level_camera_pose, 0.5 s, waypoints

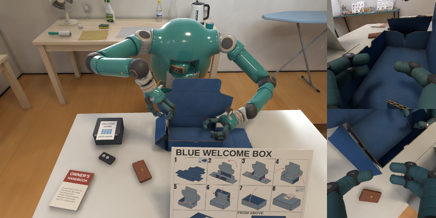R 14 565 623, 41 91 -9, 77 -40 -50, 26, tips 0 -22 129, 12 21 131, -12 21 130. L 205 662 633, -90 19 -39, -37 16 92, 39, tips 0 29 130, 12 -26 130, -12 -28 131. Base. Camera 734, 1 64 77, 100 -1 0
R503641406541591491577460450026t500500500i500500500m500500500 L551666408410519461463516592039t500500500i500500500m500500500 B500500500

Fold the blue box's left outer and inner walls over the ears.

R489649411555583501579448467026m500500501 L551667409410517461463515592039i500500501m500501500
